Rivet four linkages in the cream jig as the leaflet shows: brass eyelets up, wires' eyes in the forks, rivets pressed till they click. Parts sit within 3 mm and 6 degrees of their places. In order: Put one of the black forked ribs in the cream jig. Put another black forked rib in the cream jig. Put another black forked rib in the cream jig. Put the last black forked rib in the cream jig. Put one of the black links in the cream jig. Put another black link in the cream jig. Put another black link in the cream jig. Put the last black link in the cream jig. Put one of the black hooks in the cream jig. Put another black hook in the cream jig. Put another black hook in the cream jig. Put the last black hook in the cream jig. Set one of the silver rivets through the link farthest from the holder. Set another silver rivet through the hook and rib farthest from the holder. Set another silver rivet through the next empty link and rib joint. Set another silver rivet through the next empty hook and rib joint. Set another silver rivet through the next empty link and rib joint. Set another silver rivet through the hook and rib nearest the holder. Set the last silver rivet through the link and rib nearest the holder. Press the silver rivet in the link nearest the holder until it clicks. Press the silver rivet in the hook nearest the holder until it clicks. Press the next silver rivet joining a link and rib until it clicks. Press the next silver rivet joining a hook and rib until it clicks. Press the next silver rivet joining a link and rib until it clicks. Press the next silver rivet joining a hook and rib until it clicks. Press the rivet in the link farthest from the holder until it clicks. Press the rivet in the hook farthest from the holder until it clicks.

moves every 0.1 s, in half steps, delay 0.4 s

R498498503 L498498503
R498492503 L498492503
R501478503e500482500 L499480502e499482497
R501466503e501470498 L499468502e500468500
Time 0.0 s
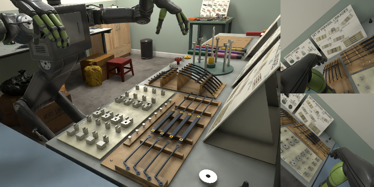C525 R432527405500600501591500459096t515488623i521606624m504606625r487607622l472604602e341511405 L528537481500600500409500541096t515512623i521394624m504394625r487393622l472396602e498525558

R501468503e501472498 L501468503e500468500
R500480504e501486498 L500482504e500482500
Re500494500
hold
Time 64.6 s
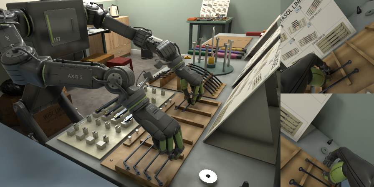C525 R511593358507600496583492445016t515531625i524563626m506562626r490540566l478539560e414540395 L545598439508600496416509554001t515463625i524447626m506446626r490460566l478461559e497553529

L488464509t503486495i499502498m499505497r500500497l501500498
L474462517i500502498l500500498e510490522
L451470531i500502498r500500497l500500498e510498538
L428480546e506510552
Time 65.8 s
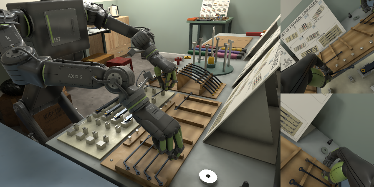C525 R511593358507600496583492445016t515531625i524563626m506562626r490540566l478539560e414540394 L518589456508600495416509554000t514462624i523450626m506446625r490459558l478459552e499555546

L486512508
hold
hold
hold
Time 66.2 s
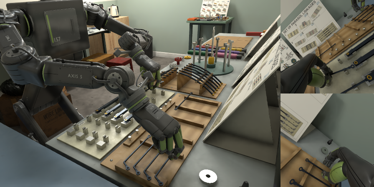C525 R511593358507600496583492445016t515531625i524563626m506562626r490540566l478539560e414540395 L505592464508600495416509554000t515462624i523450626m507446625r490458556l478458551e497559554

L502500501500490500500
L502502501500478500500
L503504499500472500500
L501504498500474500500
L500506500500484500500
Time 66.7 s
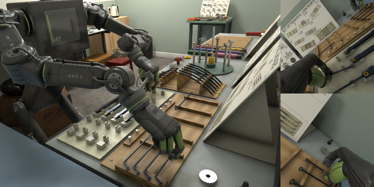C525 R511593358507600496583492445016t515531625i524563626m506562626r490540566l478539560e414540395 L504593464508600496416509554000t515462624i523450626m507446625r490457556l478458551e497559554

L499508502
L499510502
L497512501
L494510494
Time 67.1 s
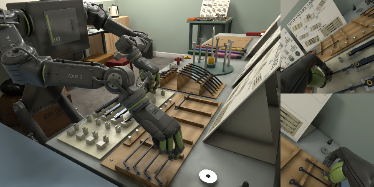C525 R511593358507600496583492445016t515531625i524563626m506562626r490540566l478539560e414540395 L505594464508600497408509538000t515462624i523450626m507446625r490457556l478458551e495562549

L491504488
L489500487
L491500488t505485495i500502498m499505498
L493500491
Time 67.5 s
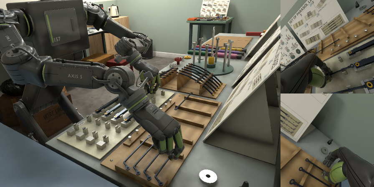C525 R511593358507600496583492445016t515531625i524563626m506562626r490540566l478539560e414540395 L505597464508600497407509536000t515462624i523450626m507446625r490457556l478458551e494563549

L497500498
hold
hold
Lt502492498i500501500m500503499
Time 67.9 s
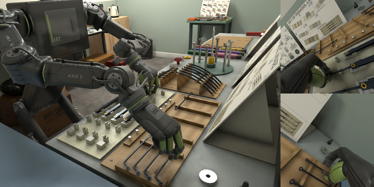C525 R511593358507600496583492445016t515531625i524563626m506562626r490540566l478539560e414540395 L503597462508600497407508536000t514462624i523450626m507446625r490457556l478458551e494564546

Lt499500500i500499500m500501500
Lt500502500i500498501m500498500
Lt500504500i500496501m500496500
Lt501507500i499488500m500492500r500501502l500501501
Lt501506499i500486499m500494500r501503503l501503503
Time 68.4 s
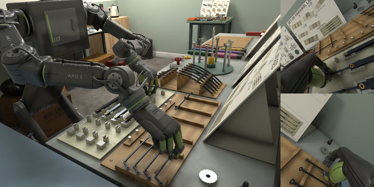C525 R511593358507600496583492445016t515531625i524563626m506562626r490540566l478539560e414540395 L503597461508600497407509536000t514463625i524449626m506446625r490457556l478458551e494564545

Lt501502500i500490499m500497500r500501505l500501504
Lt500499500i501497500r500501504l500501503
L499490502t500498500r500499505l501501506
L499480502i500502500r500501505
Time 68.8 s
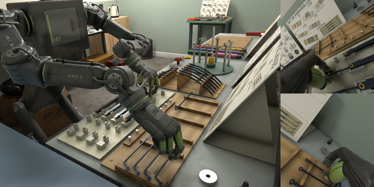C525 R511593358507600496583492445016t515531625i524563626m506562626r490540566l478539560e414540395 L503598461508600497407508536011t514468625i523444627m506440625r490458557l478459551e494565545

L507470497498502499500r500501504
L520464491498504499500r500500502
L542468481500508500500r500500501e520470491
L568478468500510500500
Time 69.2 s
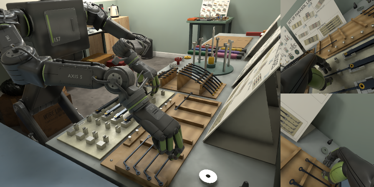C525 R511593358507600496583492445016t515531625i524563626m506562626r490540566l478539560e414540395 L503596461508600497407508536015t515468624i524438626m506438625r490459562l479461557e494564545

L585488460500512500500
L592492455500514500500
L589498455498514499500
L583502459498514499500e506478471
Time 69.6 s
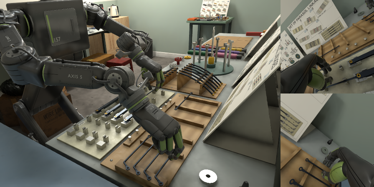C525 R511594358507600496583492445016t515531625i524563626m506562626r490540566l478539560e414540395 L509590458508600496409509540014t515468624i523439626m506439625r490459566l479461559e496560544

L566508467499512497500e504482474
L543514479499510497500
L522516490498506499500
hold
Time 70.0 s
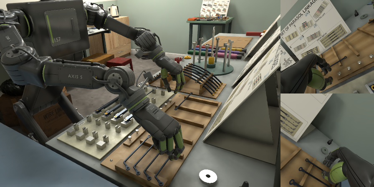C525 R511593358507600496583492445016t515531625i524563626m506562626r490540566l478539560e414540395 L529590448507600496413508549014t515468624i523439626m506439625r490460566l479461559e499555539

hold
hold
hold
L499512502
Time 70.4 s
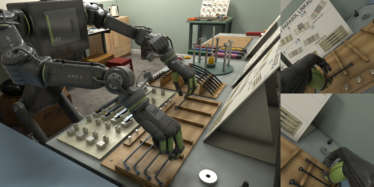C525 R511594358507600496583492445016t515531625i524563626m506562626r490540566l478539560e414540394 L538592444508600495416509554014t515468624i523439626m506439625r490460566l479461559e499553535

L496526502
L496526502
L497518501
L499508502
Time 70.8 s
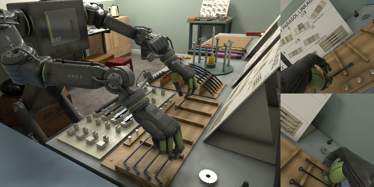C525 R511593358507600496583492445016t515531625i524563626m506562626r490540566l478539560e414540394 L538592444508600495416509554014t515468624i523439626m506439625r490460566l479461559e499553535

hold
hold
hold
Lt500496500i500506500m500505500
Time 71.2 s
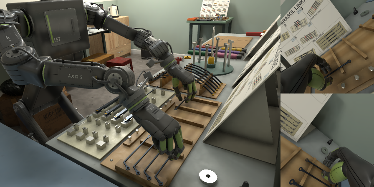C525 R511593358507600496583492445016t515531625i524563626m506562626r490540566l478539560e414540394 L538598444508600495416509554014t515468624i523439626m506439625r490460566l479461559e498555535

hold
Lt500496500i500506500m500505500
Lt500496500i500507499m500505500
Lt500496500m500505500
Lt500496500m500505500
Lt501497499i499501499m500501499
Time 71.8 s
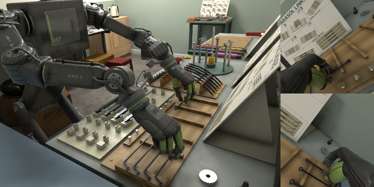C525 R511593358507600496583492445016t515531625i524563626m506562626r490540566l478539560e414540394 L538598444508600495416509554008t515465624i524443626m506442625r490460566l479461559e498556535

Lt501491497i499503499m500502498r500500498l500499498
Lt502487495i498506498m499504497r500500497l500500497
Lm499505497l501500497
L497496501t501488496i498508497m499507497r500500497l501500497
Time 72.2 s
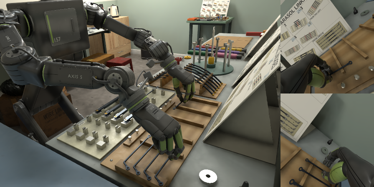C525 R511593358507600496583492445016t515531625i524563626m506562626r490540566l478539560e414540394 L538598444508600495416509554001t515463625i524447626m506446626r490460566l479461559e498556535

L497486501r500500497
L496472502l500500498
L488462509m500506497r500500497l500500498
L471460518
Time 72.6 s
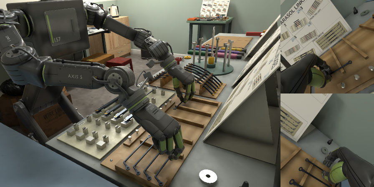C525 R511593358507600496583492445016t515531625i524563626m506562626r490540566l478539560e414540394 L538598444508600495416509554000t515461624i523447626m506446625r490460563l479461557e498556535

L445468534r500499497l500499498
L424482550e502506548
L416496555e498510550
L422508549r499499499l500499499e493516543
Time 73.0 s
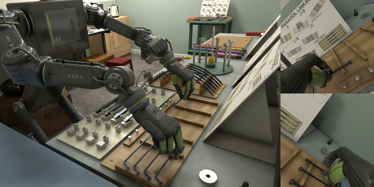C525 R511594358507600496583492445016t515531625i524563626m506562626r490540566l478539560e414540394 L537593444508600495416509554000t515462624i523448626m506447625r490460560l479461554e499554536

L444518536
L466522522
L483514509r500499499l500499499
hold
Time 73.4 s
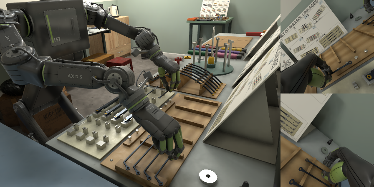C525 R511593358507600496583492445016t515531625i524563626m506562626r490540566l478539560e414540395 L522589453508599495416510554000t515462624i523448626m506447625r490459557l479460552e499555546

hold
L501502498502496501500
L504506498502492501500
L501508498500492500500
